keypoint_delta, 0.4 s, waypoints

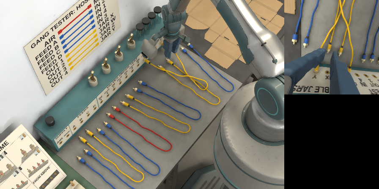R 72 1430 1030, -5 100 -5, -72 -7 -69, 19. Camera 1502, -3 87 50, 100 3 0

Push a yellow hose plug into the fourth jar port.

R487549509500499500502499497
